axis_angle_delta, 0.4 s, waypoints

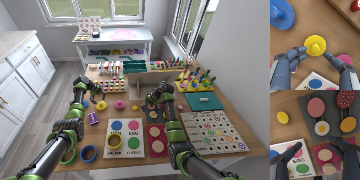R 633 -135 956, -1 0 -100, -16 -99 0, 69, tips 0 -44 145, 12 43 146, -12 43 146. L 758 244 941, 1 -1 -100, 51 -86 1, 44, tips 0 31 145, 12 -30 146, -12 -30 146. Base. Camera 117 -3 1691, 70 -3 -71, -5 -100 0

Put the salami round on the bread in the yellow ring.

right position: 9.6 -12.7 -1.6; rotation: 0.00 -0.08 -1.00 4.1; gripper: 6.9; thumb: 0.0 0.0 0.0; index: 0.0 -0.1 0.0; middle: 0.0 0.0 0.0
left position: 0.0 0.0 0.0; gripper: 4.4; thumb: 0.0 0.0 0.0; index: 0.0 0.0 0.0; middle: 0.0 0.0 0.0
base: 0.0 0.0 0.0
